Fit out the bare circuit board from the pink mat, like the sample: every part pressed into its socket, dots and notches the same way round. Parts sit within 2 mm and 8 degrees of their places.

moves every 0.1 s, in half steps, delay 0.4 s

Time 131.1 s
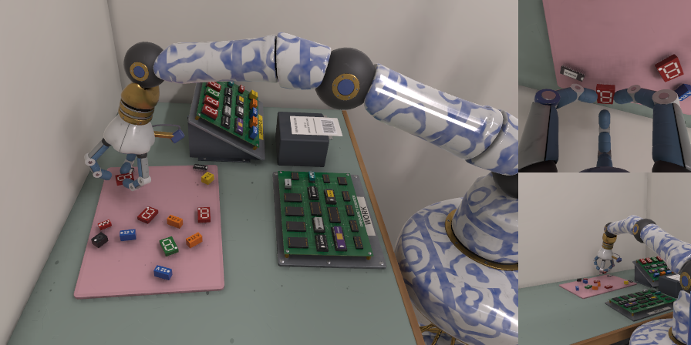C538 R438636410469595492490489401028t500480633i518512632m479512633e539571404

R553488494500524500500
R566494491500530500500
R571502492500532500500
R566512491499530498500
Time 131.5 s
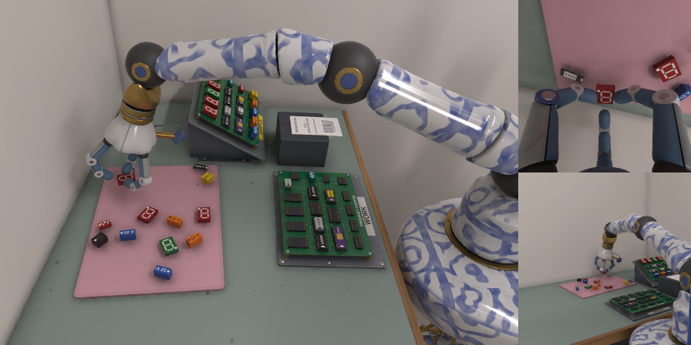C538 R440635410469595493487489402028t500480633i518512632m479512633e540569405

R547522495499522498500
R528528497501514497500
R512530498501508497500
R504526499
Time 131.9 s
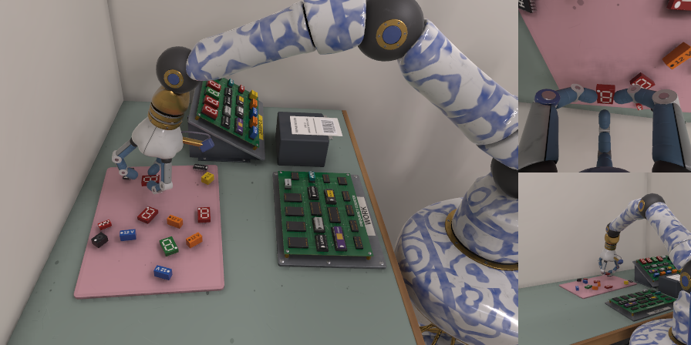C538 R453635408468595500466488407028t500480633i518512632m479512633e550549402

R500520500
R500514500
R500508500
hold
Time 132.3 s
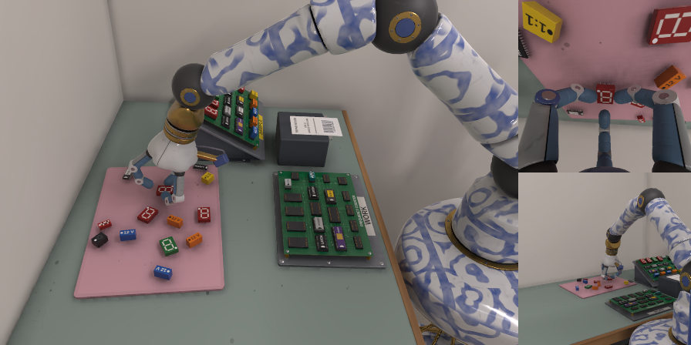C538 R459640408469595504457489411028t500480633i518512632m479512633e552545399

hold
Rt500501499i499498499
Rt500499500i500499500
Ri501500500m499501500
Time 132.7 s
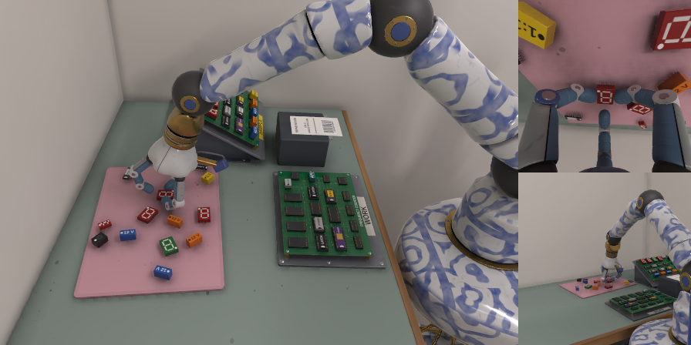C538 R459643408469595504457489410028t500480633i518513632m479512633e551546399

Rt500498500i502501500m498501500
Rt500497500i503502500m497502500
Rm499501500
Rt500497500i502500500m501500500
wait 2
Ri501499501
R500496500
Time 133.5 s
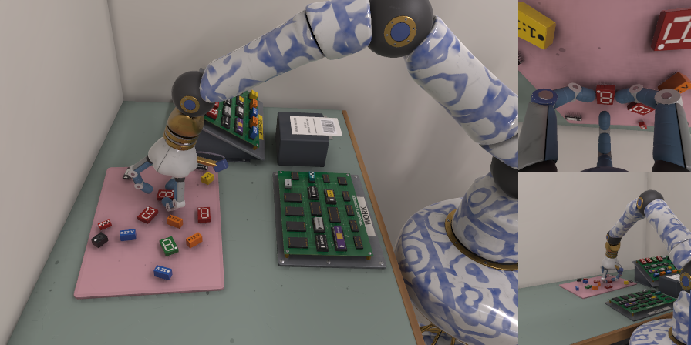C538 R459643408469595504457489410035t500476633i521514632m477514633e551546399

R500490500
R500480500
R502466499
R502466499
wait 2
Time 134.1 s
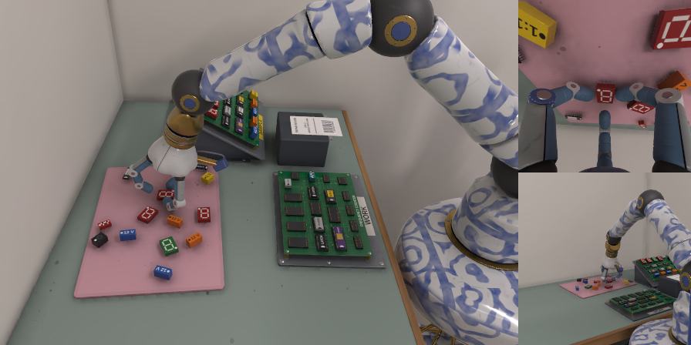C538 R459642408469595504457489410035t500475633i522513633m478513632e551546399

hold
hold
R500498500499502490500
R498498501498504480500
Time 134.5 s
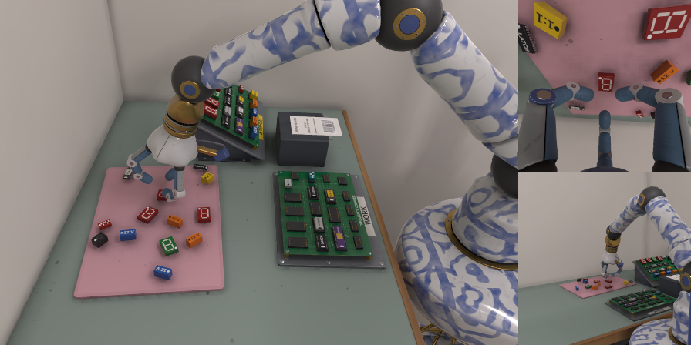C538 R459636408469595504457489410035t500475633i522513633m478513632e553543399

R496500501496504470500
R498502501495504464500
R498502501496504468500
R498502501496504476500
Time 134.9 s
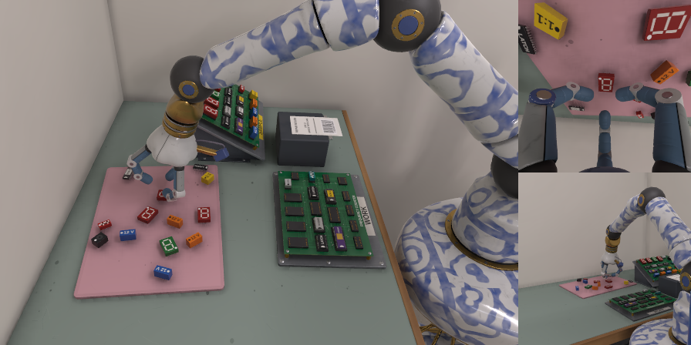C538 R459637408472596503456490411035t500475633i522513633m478513632e552545399

R500502500
hold
hold
hold
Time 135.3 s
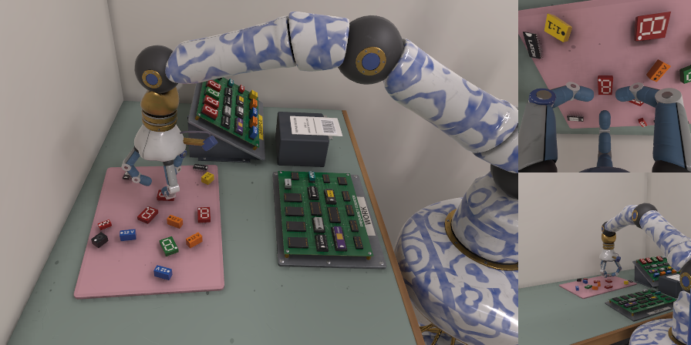C538 R459637408495600501452498412035t500475633i522513633m478513632e543559399

R502508499
R504514499
R504520499
R502524499
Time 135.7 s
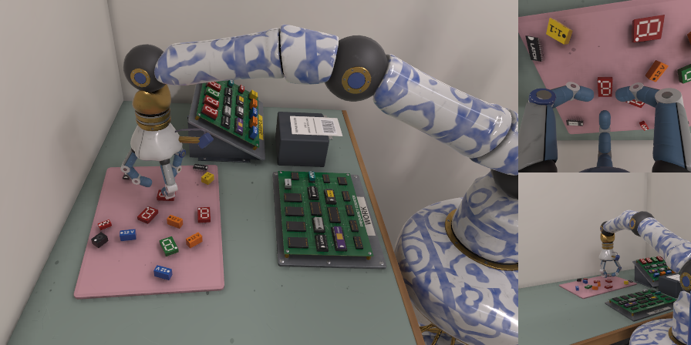C538 R459637407500600500451500413035t500475633i522513633m478513632e540564399

R500520500
R500514500
R500508500
hold
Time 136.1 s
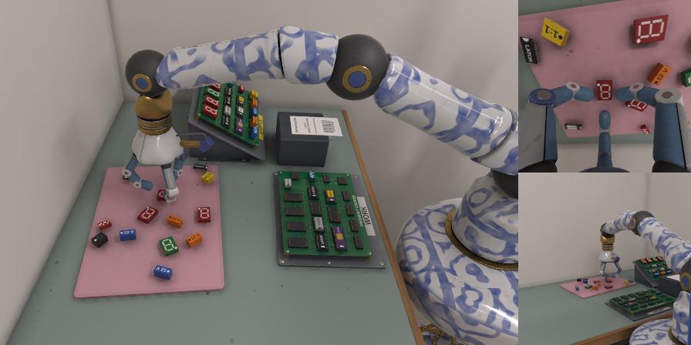C538 R460640407500600500451500413035t500475633i522513633m478513632e541564399

hold
hold
Rt500501502i499499501
hold
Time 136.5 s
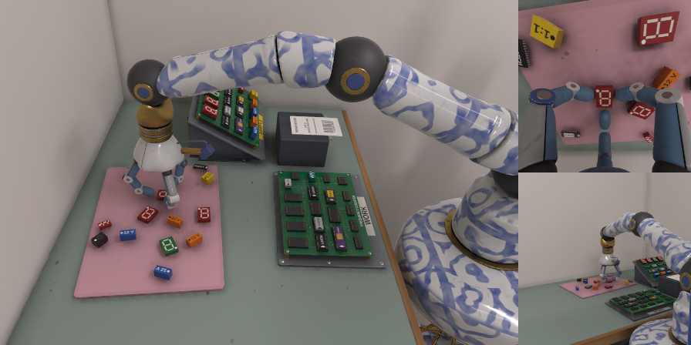C538 R460643407500600500451500413035t500475633i522513633m478513632e540565399

Rt500504498i497498498
Rt500504498i497498498
Rt500504498i497499498
Rt500504499i497499498
Rt500504498
Rt500504498
Rt500504498
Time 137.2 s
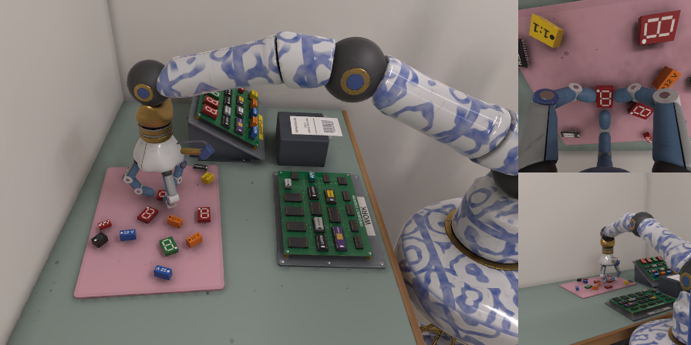C538 R460644407500600500451500413031t500478633i519511632m478513632e540565399

Rt500504498
hold
Ri497496498
R500498500
